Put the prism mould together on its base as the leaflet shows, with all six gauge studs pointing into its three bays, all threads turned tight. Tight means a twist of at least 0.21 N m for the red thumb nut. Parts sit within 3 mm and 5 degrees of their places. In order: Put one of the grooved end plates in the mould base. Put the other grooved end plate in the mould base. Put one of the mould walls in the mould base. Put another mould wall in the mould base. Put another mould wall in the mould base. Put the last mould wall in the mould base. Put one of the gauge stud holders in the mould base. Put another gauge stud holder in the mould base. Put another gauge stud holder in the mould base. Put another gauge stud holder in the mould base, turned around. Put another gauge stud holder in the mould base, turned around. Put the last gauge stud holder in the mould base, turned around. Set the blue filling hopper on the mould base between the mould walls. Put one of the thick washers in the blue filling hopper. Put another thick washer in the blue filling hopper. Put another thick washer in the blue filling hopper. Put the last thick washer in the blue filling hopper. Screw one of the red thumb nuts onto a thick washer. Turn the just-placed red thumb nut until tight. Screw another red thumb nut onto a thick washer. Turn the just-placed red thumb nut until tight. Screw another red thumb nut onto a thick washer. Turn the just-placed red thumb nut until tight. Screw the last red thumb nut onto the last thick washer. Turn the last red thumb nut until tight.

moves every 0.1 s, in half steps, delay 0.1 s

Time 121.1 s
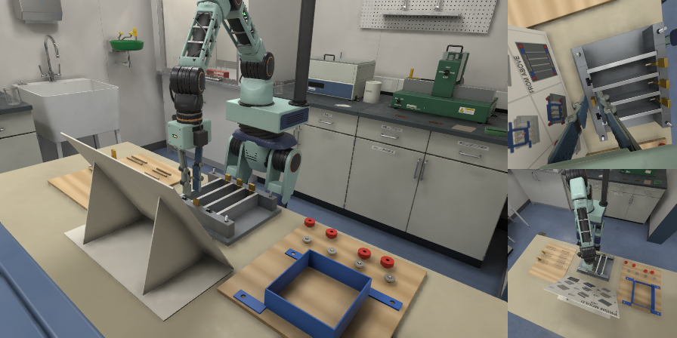C522 R450593462499600500563501577022e470474530

R408492587
R404500592e452476554
R406500593
R404500595
R403500593
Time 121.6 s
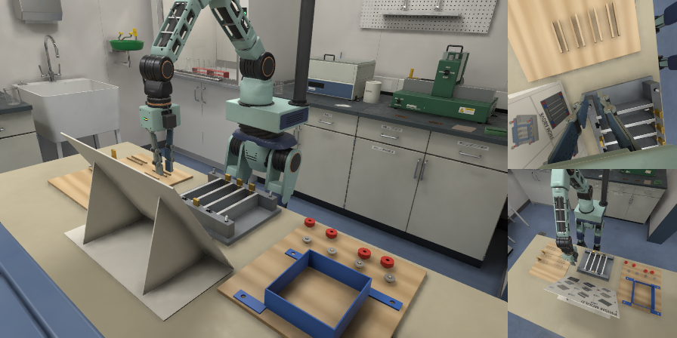C522 R426593486499600500563501577022e458466545

R404500592
R404500592500500500500
R407500592e456502552
R404500595
R403500593
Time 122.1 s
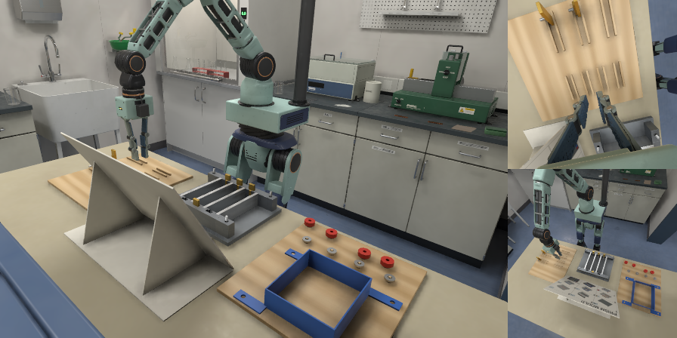C522 R400593511500600500563501578022e447466559

R404500592
R404500592500500500500
R409500588
R421504578
R437508559e467522533
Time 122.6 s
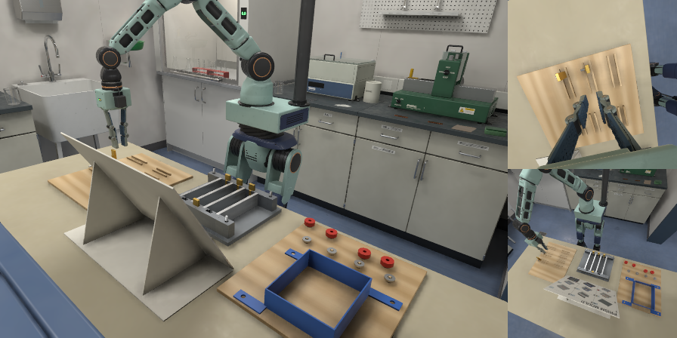C522 R374594537500600499563500578022e436470570

R456512539
R472516526
R486516514
R496512505
R500506500
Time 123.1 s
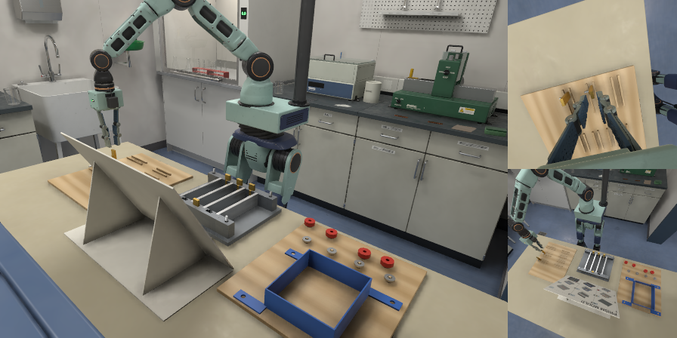C522 R368597543500600500563500578022e431475574

hold
R500500500
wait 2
R498514499
R498526499500502500500
R500528500
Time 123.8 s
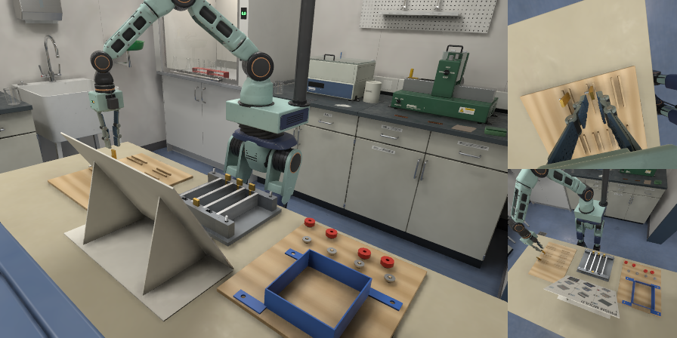C522 R368599542500600500563501577022e430476573

R500524500
R500518500
R500512500
hold
hold
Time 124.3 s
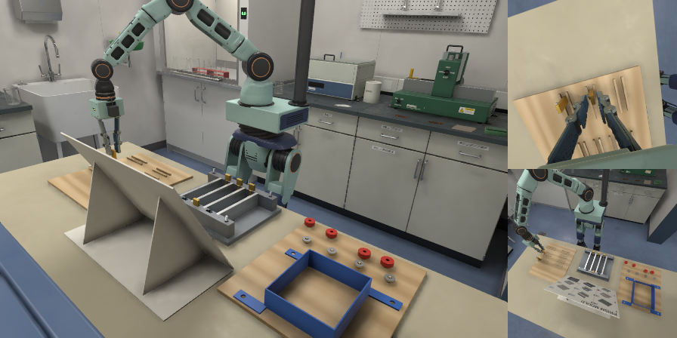C522 R368604542500600500564501577022e429478572

hold
R499500502500500500478
hold
R500500500
hold
hold
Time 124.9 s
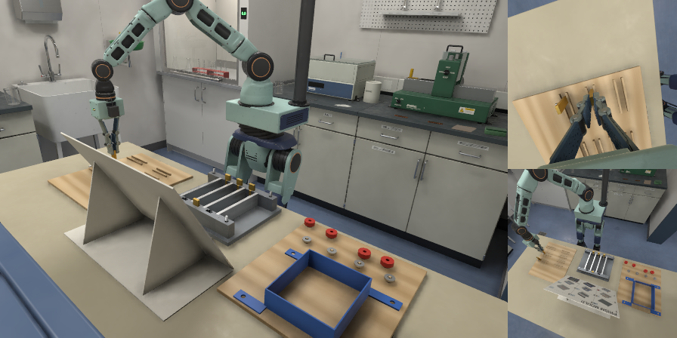C522 R368604543500600500564501577008e429478572

hold
R500488500
R500468500
R500448500
R500436500
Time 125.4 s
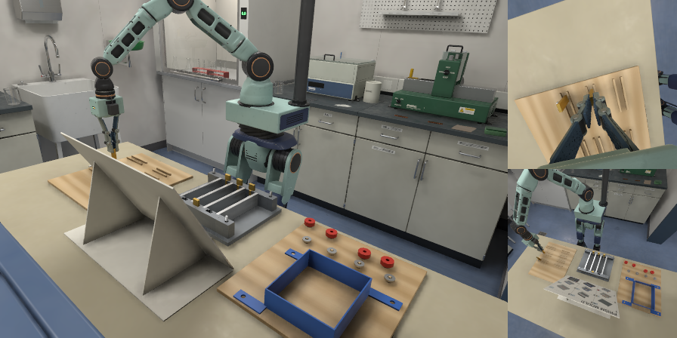C522 R368600542499600500564501577007e431475573

R505430494500494500500
R516430484500482500500
R534444466501462498500
R554472446501442498500
R564492436500430500500e518484497
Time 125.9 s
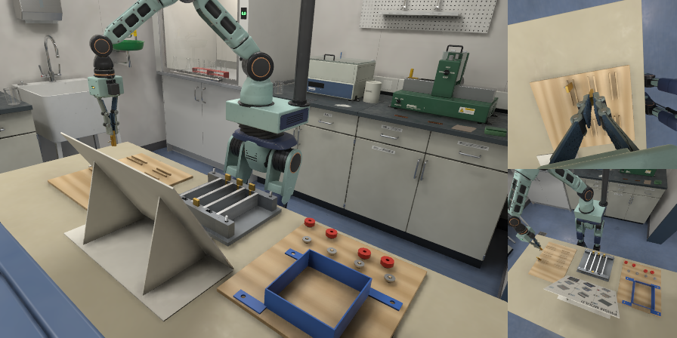C522 R373583537499600500546501589007e439466574

R567500433500426500500
R568498435500426500500
R567500433500426497500
R567500433500426497500
R567500433500428500500
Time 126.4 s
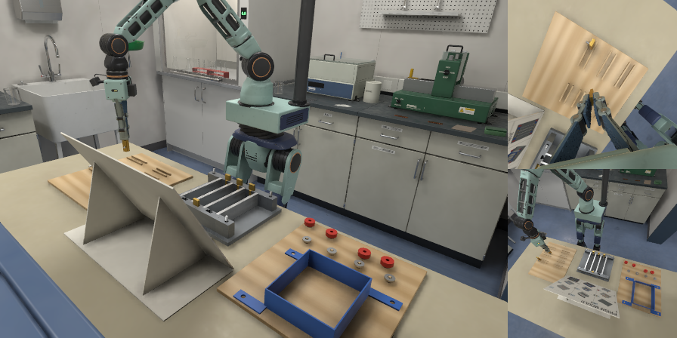C522 R392583519500600500477500597007e443464570

R569498430500426500500
R570498433500426500500e500504484
R566500435498426499500
R566500435498426499500
R570500433498426499500
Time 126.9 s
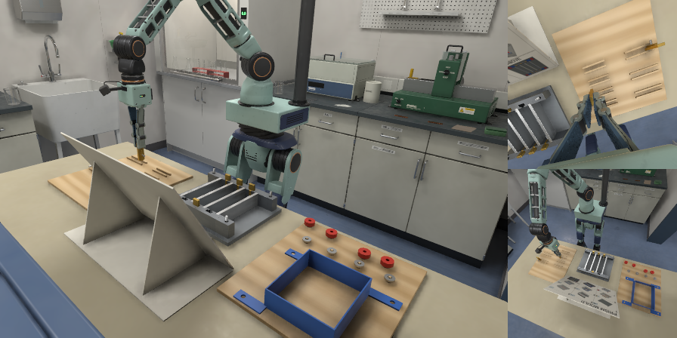C522 R411583500500600500418500558007e444465565

R568500435500428500500
R567500433500426500500
R568500432500424500500
R568500432500426500500
R568498432498426499500e494530461
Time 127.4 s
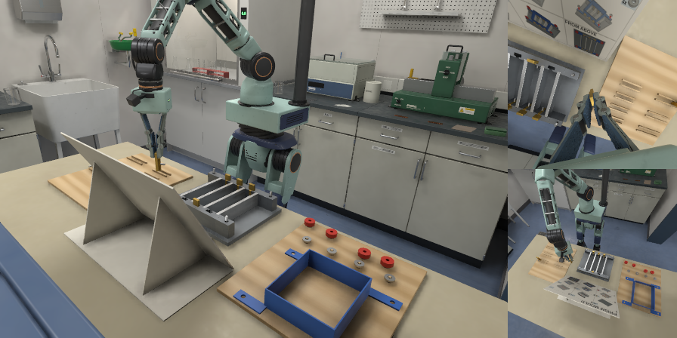C522 R430583481499600500400499490007e444470555

R568500435498428499500e494532461
R567500436498428499500
R559506443500436500500
R547520453499448502500
R530530468497466500500
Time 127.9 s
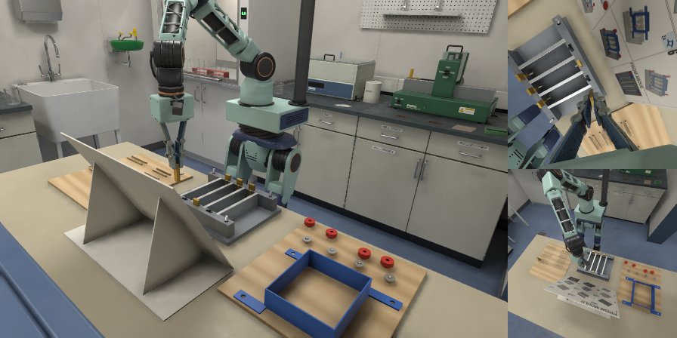C522 R448585463499600500430500428007e445479543

R517534483498482499500
R505528494
R500518500
R500510503500500500500
hold
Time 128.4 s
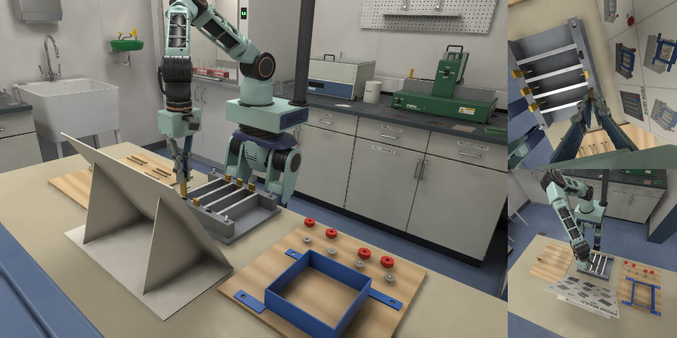C522 R450591461500600500436500423007e444483539

hold
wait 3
R500502500
R501504498
R501508498498500499500
R501510498
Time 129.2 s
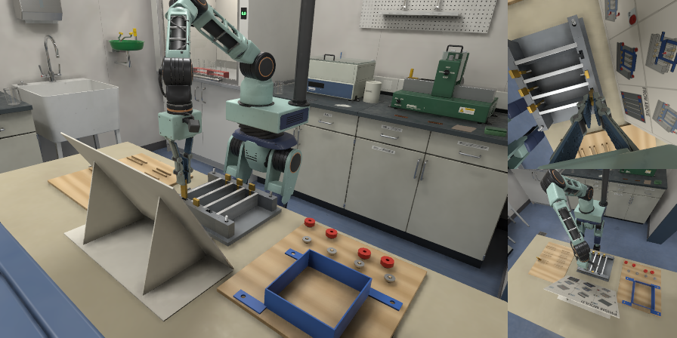C522 R450593461500600499436500423007e444484539

R500510500
R500510500
R500510500
R500510500
R502510501
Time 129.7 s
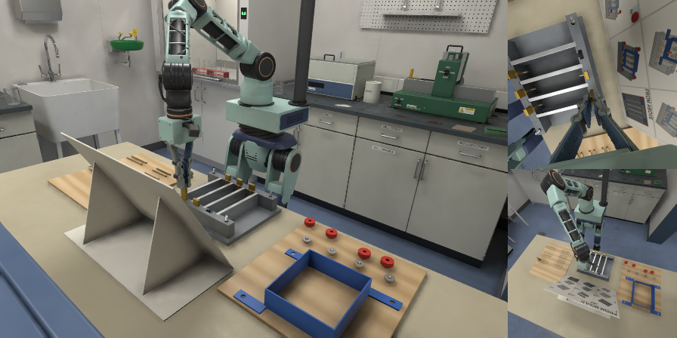C522 R450596461500600499436500423007e443485538

R503512500
R501512498
R500510500
R500510500
R500510500
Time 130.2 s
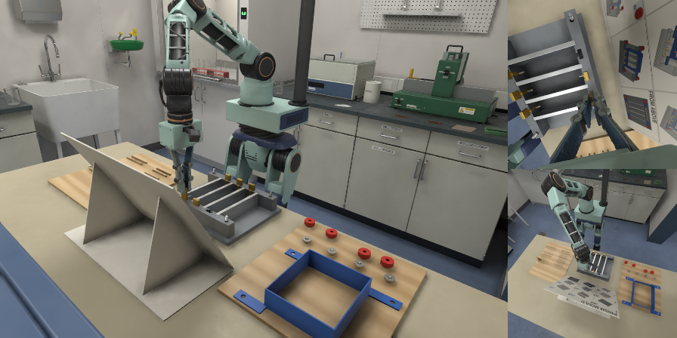C522 R450599461500600499436500423007e443486537

R500510500
R500510500
R500510500
R500510500
R500510500
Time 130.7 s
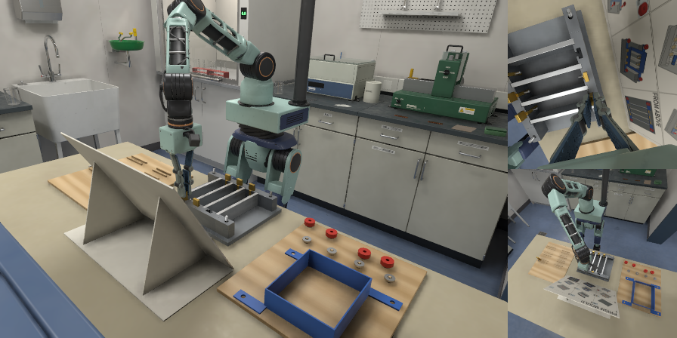C522 R450602461500600499436500423007e443488536

R500510500e493510499
R500508500
R500504500
R500504500
hold
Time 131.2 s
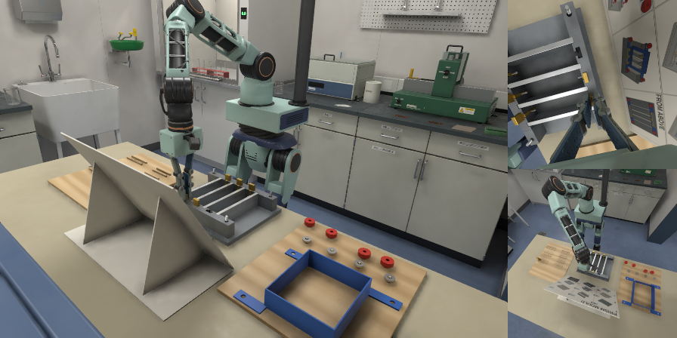C522 R450603461500600499436500423007e442489536

hold
R500500500
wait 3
R500500500500500500515
hold
hold
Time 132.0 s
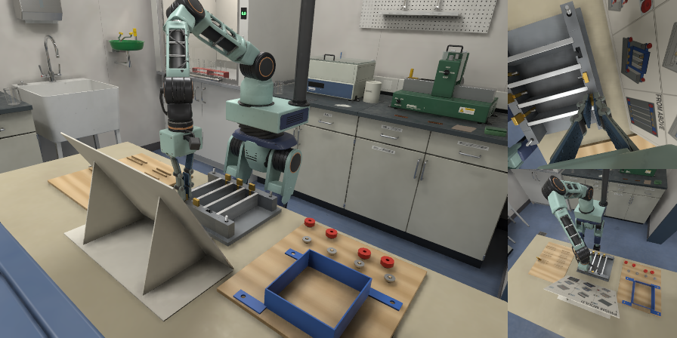C522 R450603461500600499436500423015e442489536

hold
hold
hold
R500482500
R495462503
R469452521
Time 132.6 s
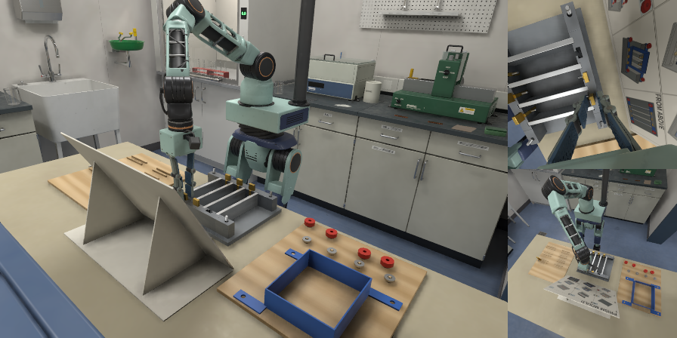C522 R450601461500600499436500423022e442487538

R441456542
R417472558
R403490568e460488566
R400500572e457498566
R397500573
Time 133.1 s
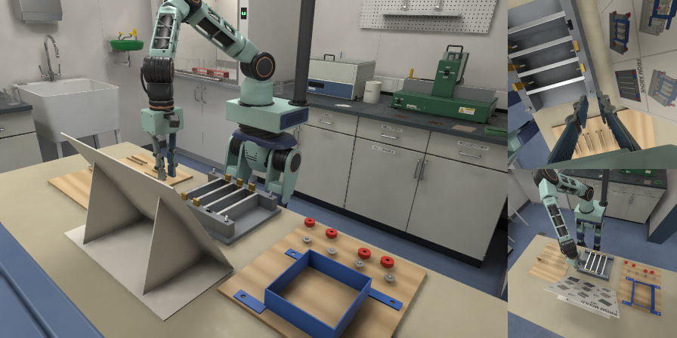C522 R430593475500600499436499423022e434481554

R400500572
R398500571
R397500572
R401502571
R397502572e472518552
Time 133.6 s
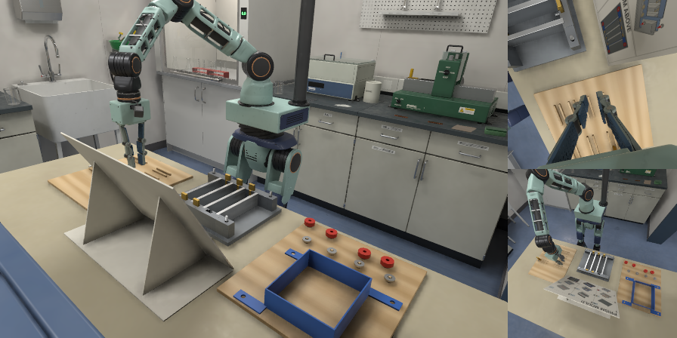C522 R402593495501600499436500423022e426482570

R398500571e473522551
R398500571e475522545
R399500569e478524539
R402502569e479528534
R409502564500500503500e481530529
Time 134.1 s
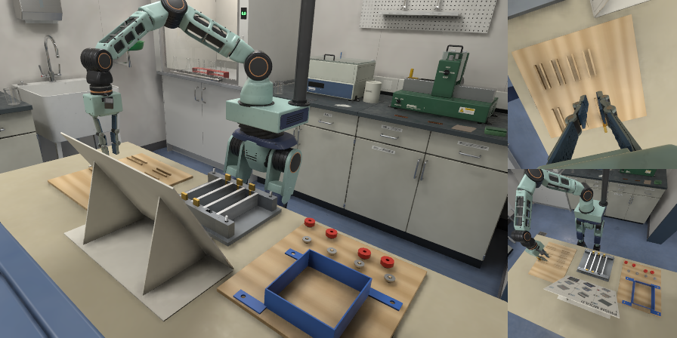C522 R372593517501600499436500423022e419490582

R422504555
R441508542
R458512528
R475514518
R487514510
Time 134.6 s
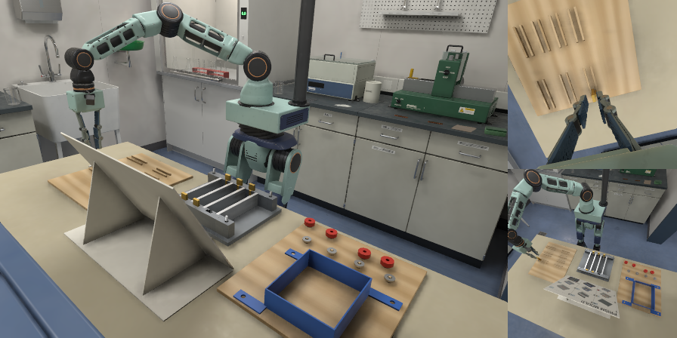C522 R357595527500600499436499423022e416496586

R495510503
hold
hold
hold
hold
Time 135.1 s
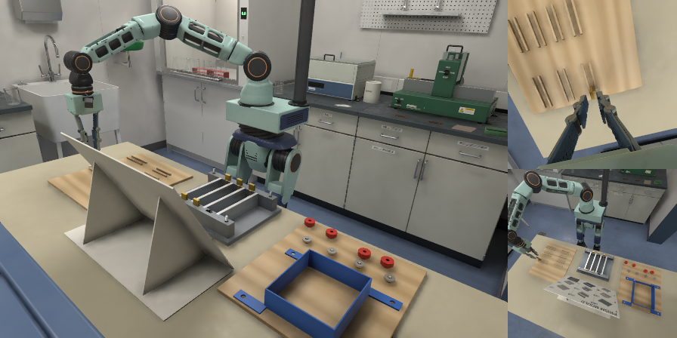C522 R356597528499600499436499423022e415497586

hold
R501514498
R503528500500498500500
R503532500
R500526500
R500518500
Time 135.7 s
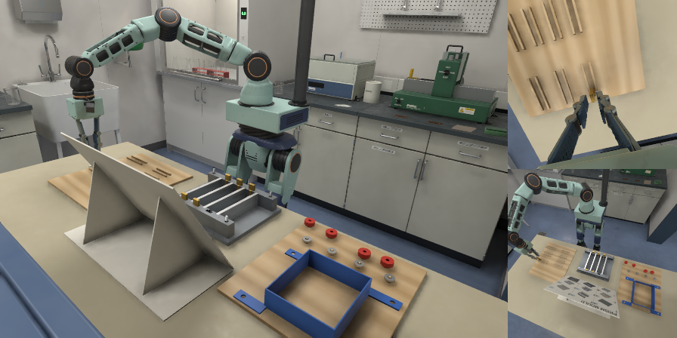C522 R356602528500600499437499422022e414500585

R500510500
hold
hold
hold
R500500500500500500478
hold
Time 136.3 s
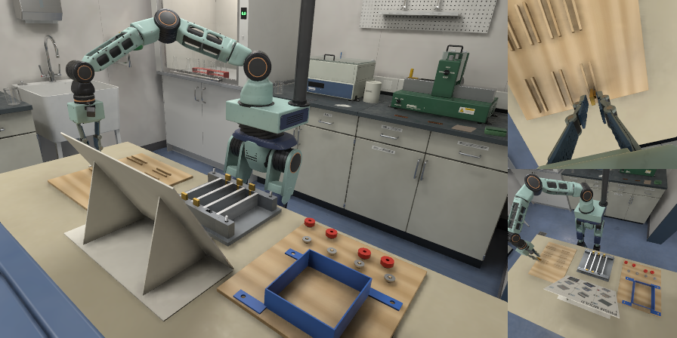C522 R356604528499600499437499422021e414500585

hold
hold
hold
hold
R500488500
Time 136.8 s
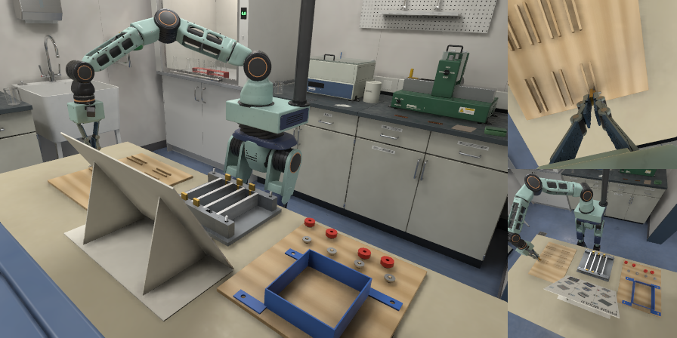C522 R356604528499600499437499422007e414500585

R500468500
R500448500
R500436500
R507430495500506500500
R521428484500518500500e517462501
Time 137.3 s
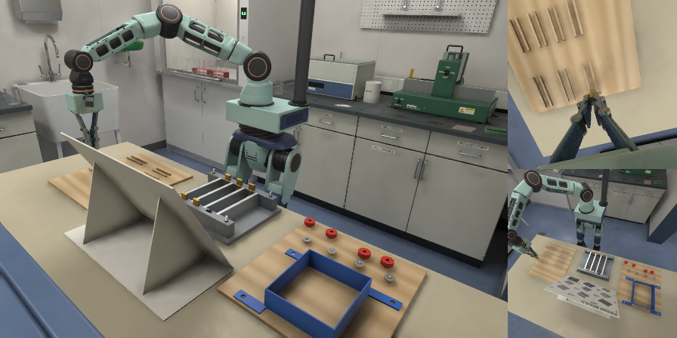C522 R357590527499600499436499424007e417493586

R546444468501536498500e522458490
R572472449501556498500e529454472
R591494433501570498500
R594500433501574498500
R592498434498574499500
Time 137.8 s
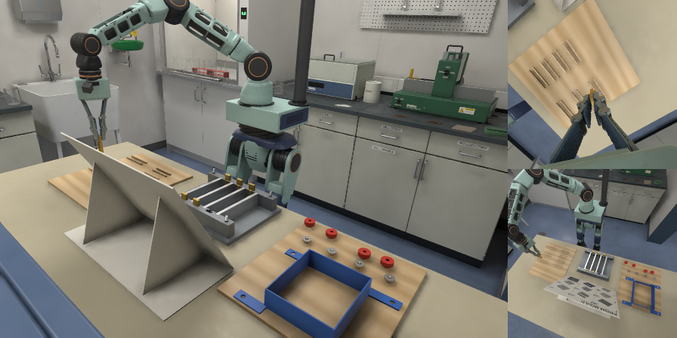C522 R374583515499600500408499461007e426480578

R594498433498576499500
R594498433498576499500
R592500431500574500500e538476449
R594500433501574498500
R594498433500574497500
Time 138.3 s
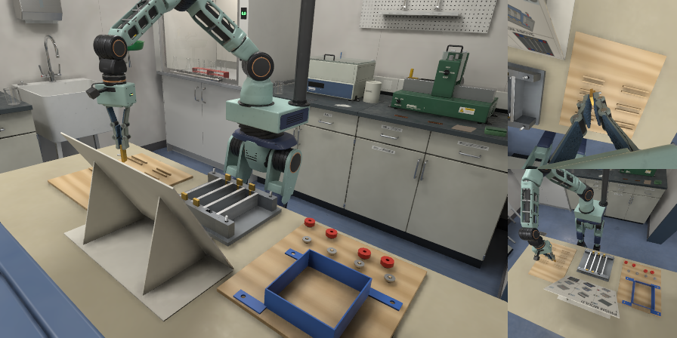C522 R400583496499600500405499531007e437472563

R595498431498576499500
R594498433500576500500
R594500433500576500500
R591500433500576500500
R594498433498576499500e548502449
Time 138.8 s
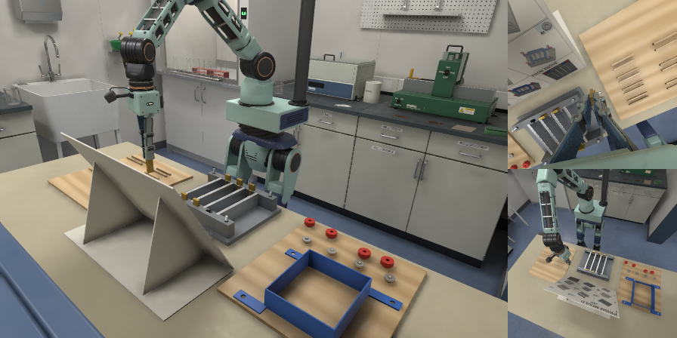C522 R426583477500600500449500586007e452469547

R595498431498576499500e550506450
R595500431500576500500e554508449
R594500433500574500500e555512447
R594500433499574502500e558514450
R590500434499572502500
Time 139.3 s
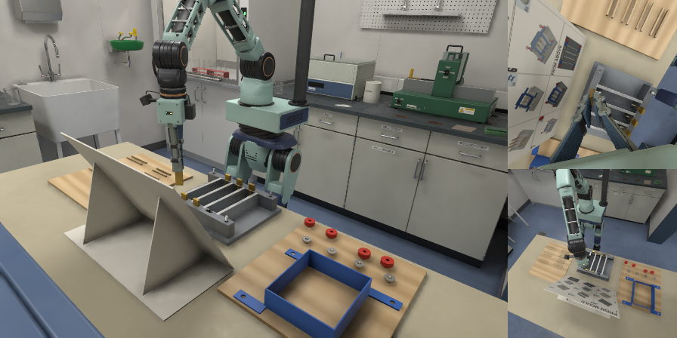C522 R452583458500600500519500598007e467472533

R580506442498566499500
R564520455498552499500
R541530470498534499500
R521534484500518500500
R505528494
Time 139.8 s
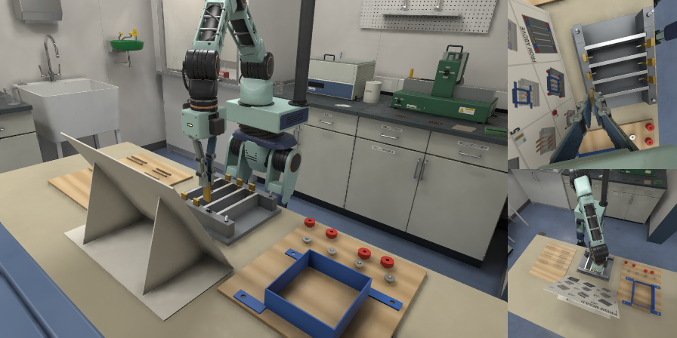C522 R469588445500600500562500578007e477479523

R501518498
R500510500
hold
hold
hold
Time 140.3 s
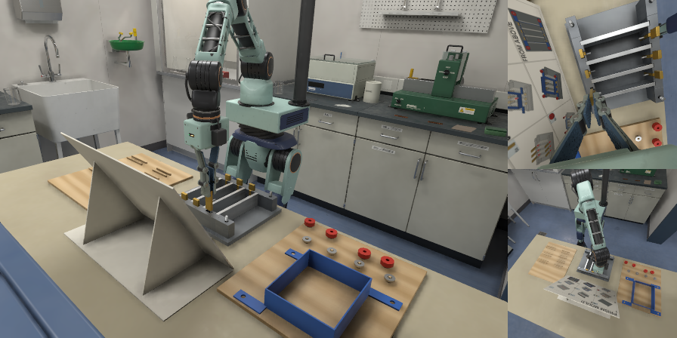C522 R470591445500600500563500578007e477480522

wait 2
R499500502
R499504504
R500508503
R499510502
R500510500
R500510500
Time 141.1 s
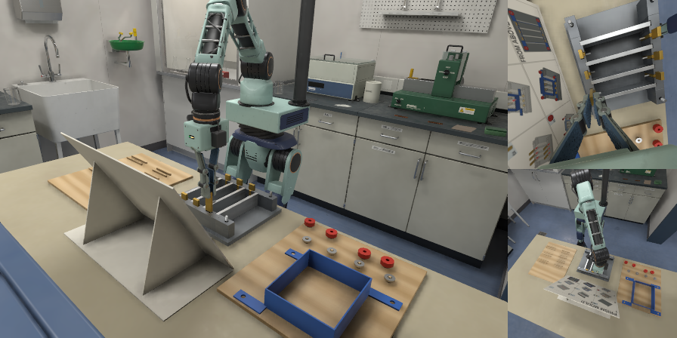C522 R470593445500600500563500578007e476481522

R500510500
R500510500
R500510500
R500510500
R500510500
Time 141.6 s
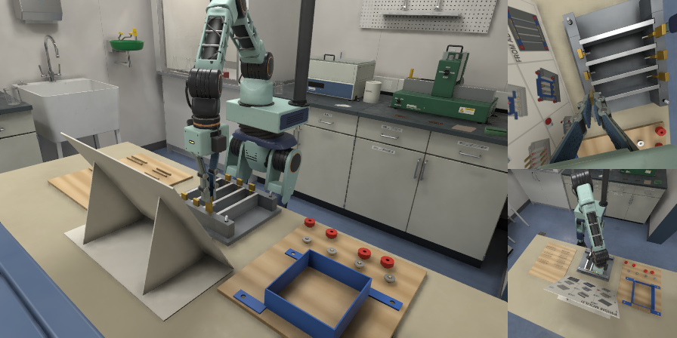C522 R470597445500600500563500578007e476482521

R499510502
R499510502
R500512500
R500512500
R500510500
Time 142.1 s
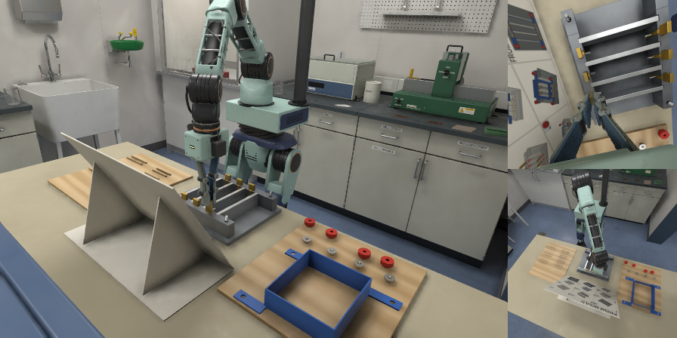C522 R470600445500600500563500578007e476484520

R500508500
R500510500
R500510500
R500510500
R500508500
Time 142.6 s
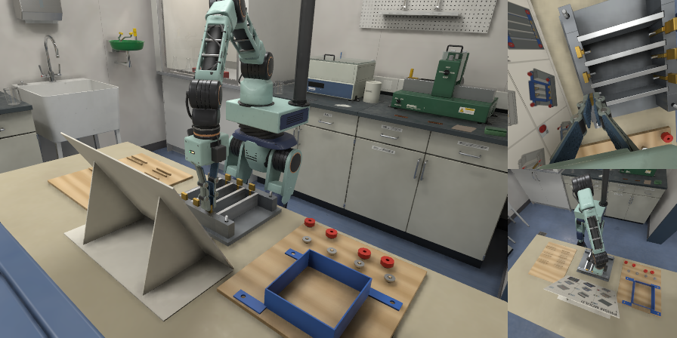C522 R470602445500600500563500578007e476485519

R500504500
R500502500
R500504500
hold
hold
R500500500
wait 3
R500500500500500500515
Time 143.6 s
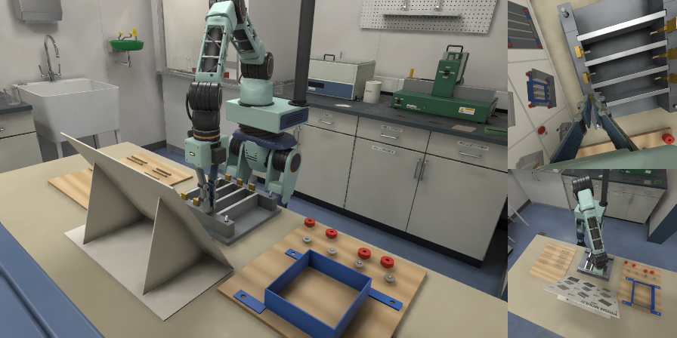C522 R470603445500600500563500578007e476485518

hold
hold
hold
hold
hold
R500480500500494500500
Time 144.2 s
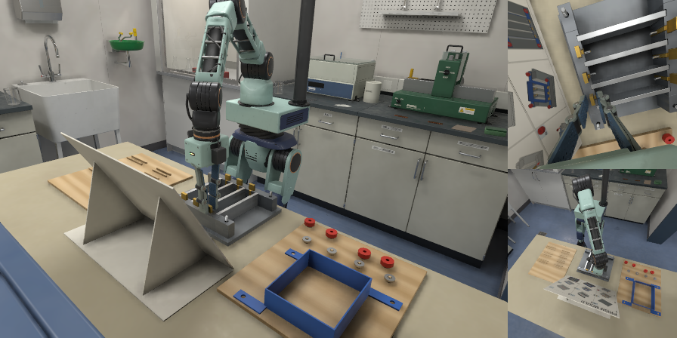C522 R470603445500600500563500578022e476485518

R498460499499484502500
R498454499500462500500
R500460497500440500500
R500472494500430500500
R500480494501426498500
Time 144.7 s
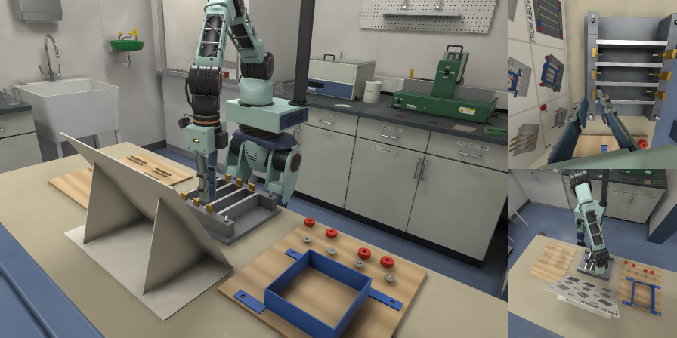C522 R469593444500600499526501597022e474481522

R498486496501424498500
R498490496500424500500
R498492496500424500500e476510503
R498496496500426500500e475512502
R498498496500432500500
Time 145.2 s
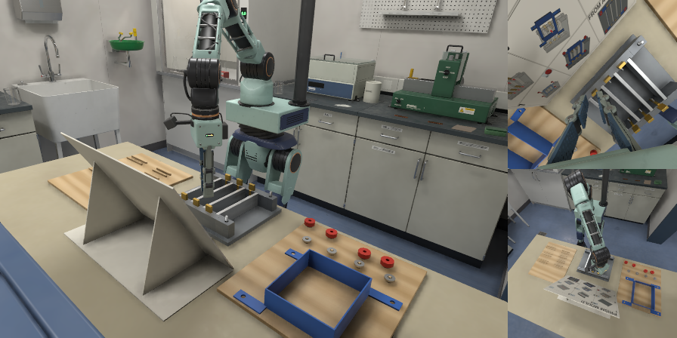C522 R469590443500600500455500589022e468483523

R498498496500442500500
R500498497500456500500
R498500499500470500500
R501500498500478500500
R500500500500484500500
